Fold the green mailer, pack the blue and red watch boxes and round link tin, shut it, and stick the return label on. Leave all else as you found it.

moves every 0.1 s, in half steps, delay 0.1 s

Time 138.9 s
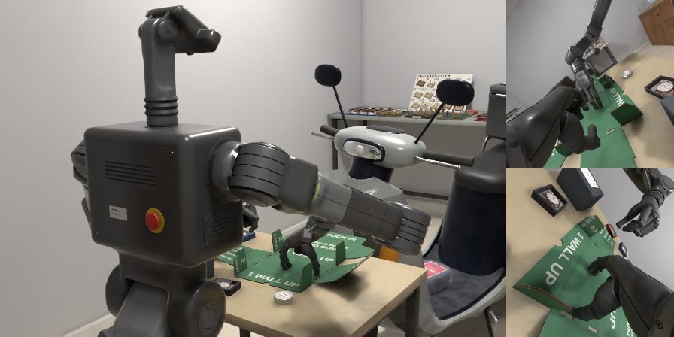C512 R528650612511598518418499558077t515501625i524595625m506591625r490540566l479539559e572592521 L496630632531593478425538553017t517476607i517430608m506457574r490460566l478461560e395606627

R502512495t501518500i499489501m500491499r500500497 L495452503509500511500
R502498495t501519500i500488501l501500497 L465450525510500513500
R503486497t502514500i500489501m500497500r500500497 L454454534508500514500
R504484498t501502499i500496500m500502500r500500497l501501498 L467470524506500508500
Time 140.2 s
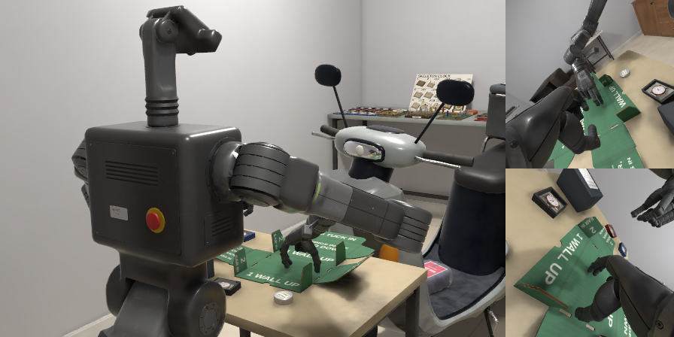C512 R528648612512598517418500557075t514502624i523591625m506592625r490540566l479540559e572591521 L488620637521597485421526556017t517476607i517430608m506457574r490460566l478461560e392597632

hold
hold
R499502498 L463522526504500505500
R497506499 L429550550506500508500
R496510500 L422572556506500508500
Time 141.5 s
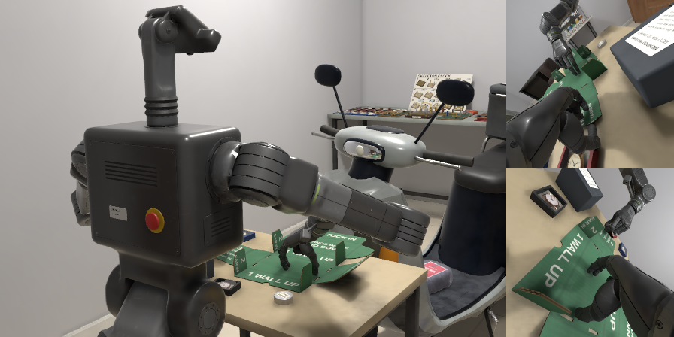C512 R527650613510598518419498558074t514501624i523589626m506592625r490540566l479540559e572593521 L471652650514598490420517557017t517476607i517430608m506457574r490460566l478461560e386603626

L520472486
Ri501506500 L523464483t500498499
L527462481
Ri501508499 L531464477t500496497e507492510
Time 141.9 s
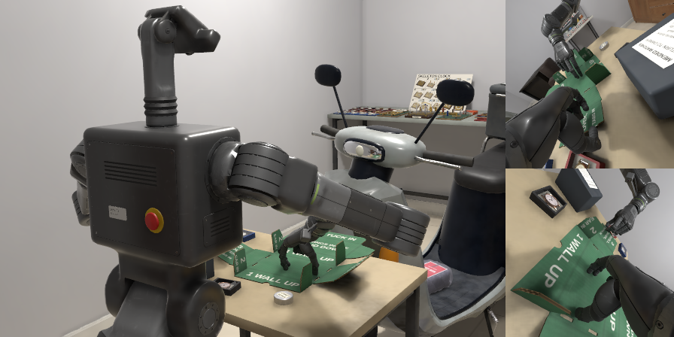C512 R527649613510598518418498558074t514501624i524588626m506592625r490540566l479540559e572593521 L473647648514599491420517557020t517479608i517430608m506457574r490460566l478461560e386602627

Ri501509499 L529472478t499495497
Ri501509499 L503490497495500494500t499494498
Ri501509499 L473508519490500487500t499495499
L461534529486500484500t500497500
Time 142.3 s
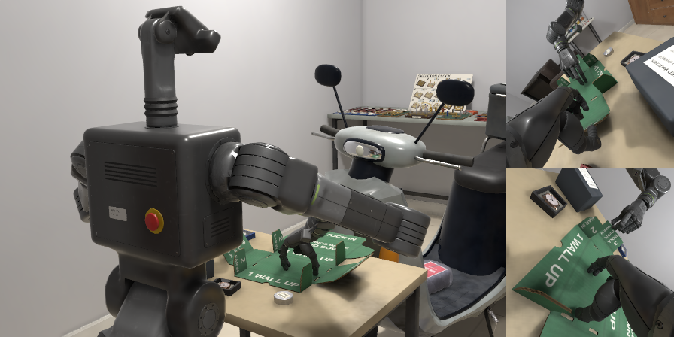C512 R528650612510598518419498558076t514502624i523592625m506592625r490540566l479540559e572593521 L475642646517598489420520557016t517475605i517430608m506457574r490460566l478461560e385601627

L469550523488500483500t500501501
Rt501500501 L495548504491500484500
L520528486492500488500t500502501
Rt501501501i502502500 L533506476491500489500
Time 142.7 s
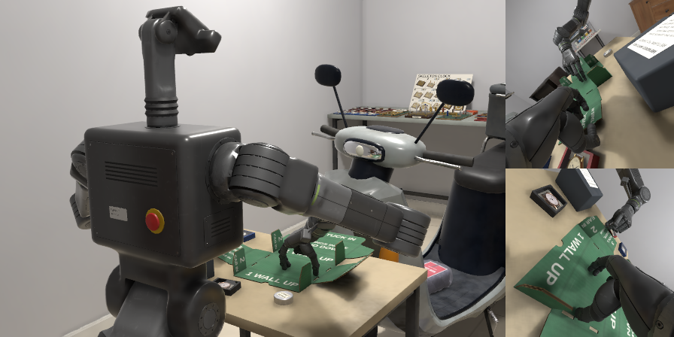C512 R527650613511598518419498558078t515500624i523595625m506592625r490540566l479540559e572593521 L471651650528594481423534555017t517476606i517430608m506457574r490460566l478461560e386606624

L541488470490502487500
Ri502500500 L538468472492500486500
Rt501503500 L535452475493500490500
Ri502501500 L536442473
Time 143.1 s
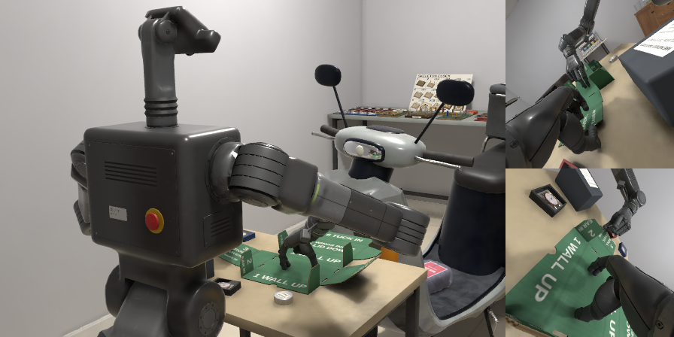C512 R527650613511598518419498558077t515500625i524593625m506592625r490540566l479540559e572593521 L478647645536590475426544552018t517477607i517430608m506457574r490460566l478461560e387608623

Rt501503500 L544438467e508488512
L550444461501502502500
L555448462503500505500
Rt501502500 L558458458506500508500
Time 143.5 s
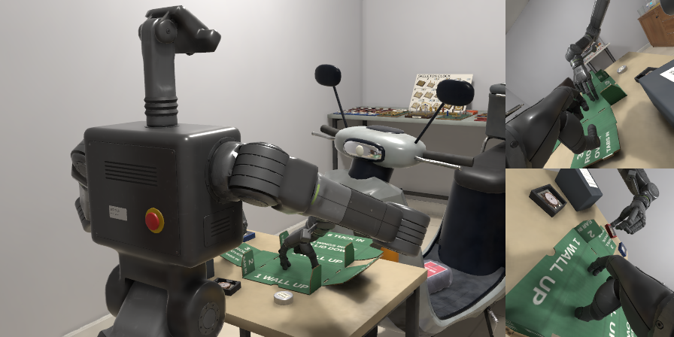C512 R528650613511598518419498558075t515502624i524593625m506592625r490540566l479540559e572593521 L487635638536590475427544553017t517475606i517430608m506457574r490460566l478461560e390606625

Ri501501500 L554466460508500512500
L528462480508500512500
R500512496i501500500 L495452504509500511500
R498500496 L465450525510500513500
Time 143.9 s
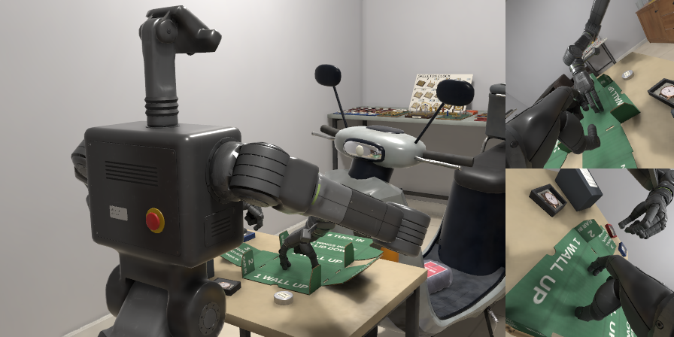C512 R528650613511598518419498558075t515503624i524594625m506592625r490540566l479540559e572593521 L495627633528594480424534555017t517475606i517430608m506457574r490460566l478461560e395602629

R498486496i501499501 L453454532510500513500
R498484496t500499500i501498501 L466470522506500508500
Ri500498500
Ri499499500 L499496498
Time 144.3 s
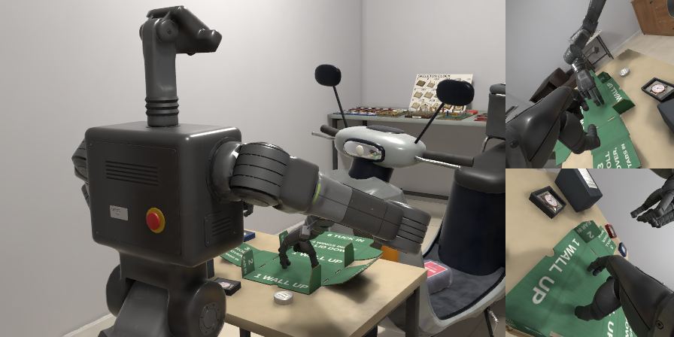C512 R527648612512598517419500558074t516503624i525593626m506592625r490540566l479540559e572592521 L487620638521597485421526556017t517475606i517430608m506457574r490460566l478461560e392597632

hold
L501498497
hold
R506498495 L494514516497500495500
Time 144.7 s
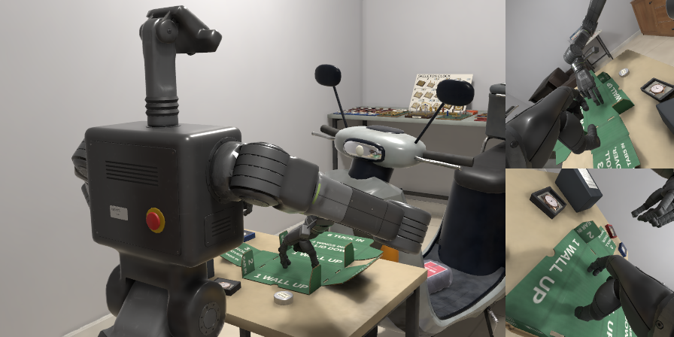C512 R527648612512598517419500558075t516503624i524592626m506592625r490540566l479540559e572592521 L487620638521597485421526556017t517475606i517430608m506457574r490460566l478461560e392597632

R517500488 L485540549492500488500
R523504483 L476566562488500483500
R525506482 L471582551485500481500
R520508486 L469588534486500480500
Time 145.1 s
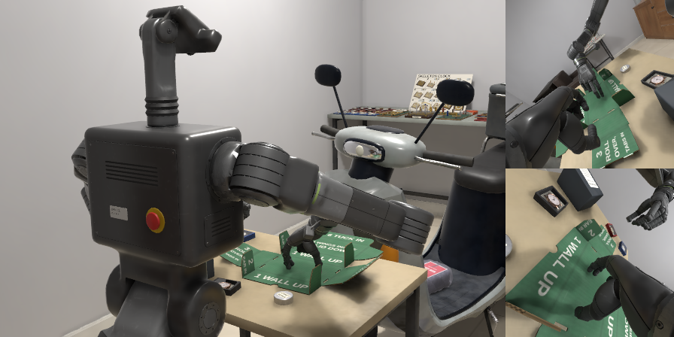C512 R532649610512598517419500558075t516503624i524592626m506592625r490540566l479540559e573591518 L483632649531592477425539554017t517475606i517430608m506457574r490460566l478461560e392602629

R509510491 L475586518486500480500e510534478
R502512495 L485576507487500482500e518528483
R501516497i500499500 L495562503492500486500
R501518497 L504540498497500493500
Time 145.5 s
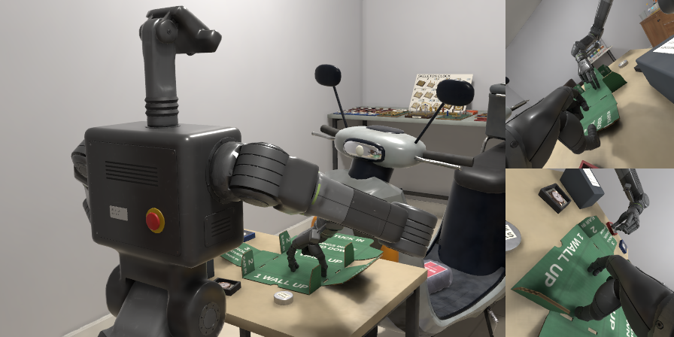C512 R533650609511598518419499558075t516503624i523592625m506592625r490540566l479540559e573592516 L480649651543584469431554549017t517475606i517430608m506457574r490460566l478461560e396608625

L508520494
Rt500499500 L513514490
Rt500499500 L519514485t500501501
L521508484t500502501
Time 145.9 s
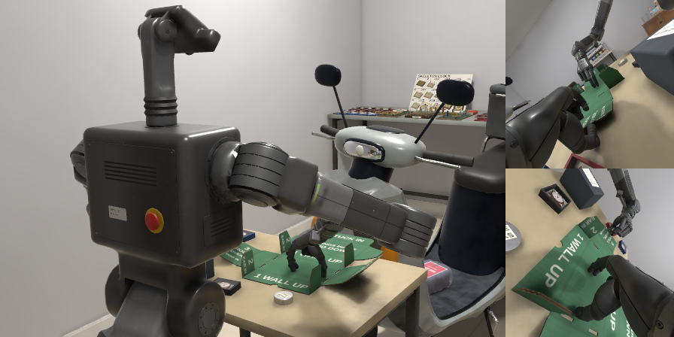C512 R532650609511598518419498558075t515502624i523592625m506592625r490540566l479540559e573592516 L481650651544584470431553549016t517475606i517430608m506457574r490460566l478461560e397609624

Ri502500500 L518500483
L522488481
Ri502503500 L524472480t501500501
Ri502506500 L528458479
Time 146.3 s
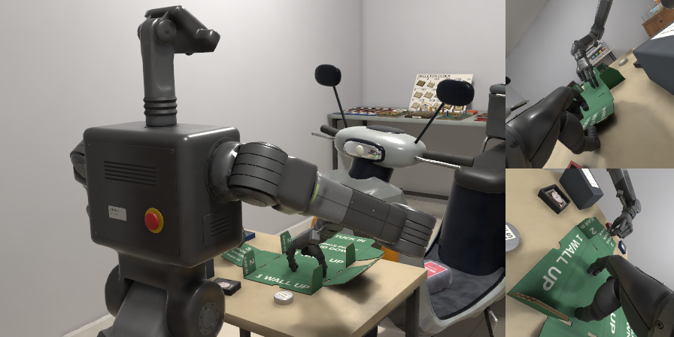C512 R533650609510598518419498558073t515501624i523586625m506592625r490540566l479540559e573592516 L484648649544585469431553549018t516477606i517430608m506457574r490460566l478461560e396609624

Ri502508500 L532450474502500504500t501499501
Ri502509500 L531460477503500505500
Ri502509500 L519478485t501498501
Ri502510499 Lt501498500
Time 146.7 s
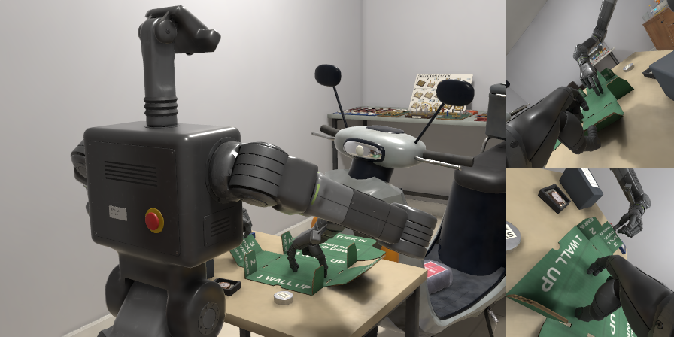C512 R533650609510598518419498558073t515502624i523588625m506592625r490540566l479540559e573592516 L489640645542586470430551550018t517477607i517430608m506457574r490460566l478461560e396608625

Rt501500500
Ri502510499
Ri502511499 Lt500498500
hold
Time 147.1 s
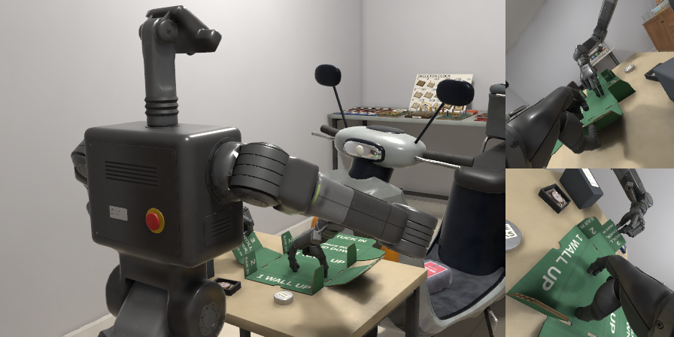C512 R533650609510598518419498558073t515502624i523589625m506592625r490540566l479540559e573592516 L489639645542586470430551550018t517476607i517430608m506457574r490460566l478461560e396608625

Ri503512499 L501498502t500498499
hold
Ri502506500 L503498501
Ri501502500
